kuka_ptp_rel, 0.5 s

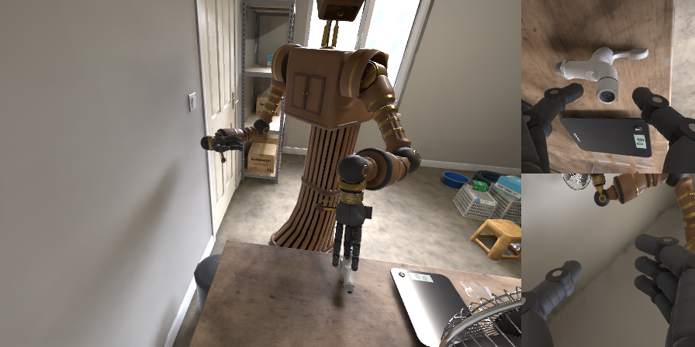R joints 13 9 76 -67 97 1, 504 -82 1069, -8 97 24, -100 -8 -1, 52, tips 0 -36 145, 23 34 147, 0 34 147, -23 34 146. L joints 11 45 96 -150 100 -152, 507 550 983, 9 26 -96, -88 -43 -20, 48, tips 0 33 145, 23 -98 133, 0 -32 147, -23 -101 131. Torso joints 871. Camera 1022 770 1491, -55 -68 -49, -79 61 4

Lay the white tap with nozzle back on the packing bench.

R: PTP_REL {A1 -0.03, A2 0.00, A3 0.06, A4 0.00, A5 -0.02, A6 0.02}
R: GRIP(51.7)
L: PTP_REL {A1 -8.70, A2 9.34, A3 15.16, A4 0.98, A5 -3.36, A6 5.27}
L: GRIP(47.9)
